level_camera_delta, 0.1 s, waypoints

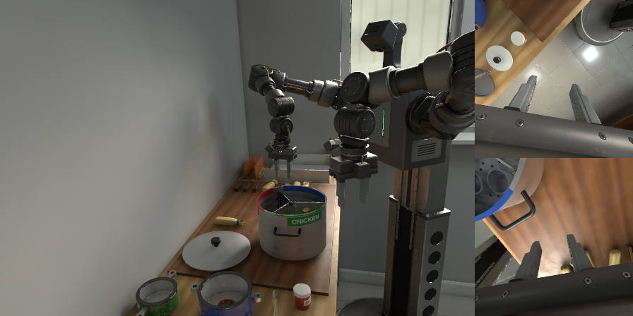R 151 505 1292, 0 100 0, -86 0 52, 41. L 268 395 782, 0 100 0, 96 0 26, 54. Base. Camera 709, -3 31 95, 100 9 0

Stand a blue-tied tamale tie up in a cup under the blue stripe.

R497529552501497501500 L500499499501500500500 B500500500
